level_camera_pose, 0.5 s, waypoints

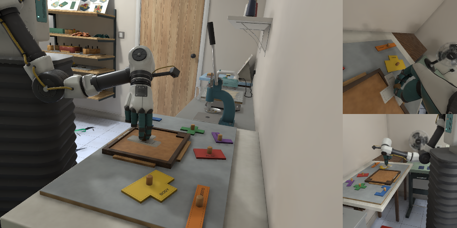R -58 267 649, 0 100 0, 12 0 -99, 9, tips 16 34 125, 24 58 125, 7 58 126, -10 41 59, -22 41 53. Base. Camera 1204, 2 30 95, 100 -8 0
R486567412500600500512500401009t500500500i500500500m500500500r500500500l500500500 B500500500

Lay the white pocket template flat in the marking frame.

R486567412500600500511500401000t500507498i499496499m500496498l501500500 B571556603
